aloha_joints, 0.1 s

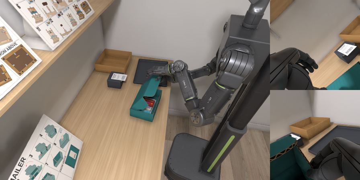R joints -3 15 -46 103 -47 -59 135, 449 -44 935, 63 48 -61, 61 -79 0, 1, tips 12 29 105, 17 42 105, 4 43 104, -10 38 101, -23 40 92. L joints 5 12 -43 125 -31 -80 45, 453 52 1056, 37 2 -93, -93 -6 -37, 42, tips 13 -12 104, 17 -67 106, 4 -67 105, -10 -67 102, -23 -68 91. Torso joints 904. Base. Camera 212 898 1763, 28 -67 -69, -92 -40 1
[0.091, 0.208, -0.751, 2.183, -0.533, -1.390, 0.794, 0.52, 0.013, -0.012, 0.104, 0.017, -0.067, 0.106, 0.004, -0.067, 0.105, -0.010, -0.067, 0.102, -0.023, -0.068, 0.091, -0.054, 0.263, -0.810, 1.804, -0.824, -1.032, 2.357, 0.01, 0.012, 0.029, 0.105, 0.017, 0.042, 0.105, 0.004, 0.043, 0.104, -0.010, 0.038, 0.101, -0.023, 0.040, 0.092, 0.904, 0.000, 0.000, 0.000]

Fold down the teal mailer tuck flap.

[0.060, 0.223, -0.728, 2.163, -0.509, -1.361, 0.798, 0.52, 0.013, -0.012, 0.104, 0.017, -0.067, 0.105, 0.004, -0.067, 0.105, -0.010, -0.067, 0.102, -0.023, -0.068, 0.091, -0.053, 0.263, -0.811, 1.801, -0.823, -1.030, 2.357, 0.00, 0.012, 0.040, 0.102, 0.017, 0.032, 0.101, 0.004, 0.044, 0.104, -0.010, 0.037, 0.101, -0.023, 0.040, 0.092, 0.904, 0.000, 0.000, 0.000]
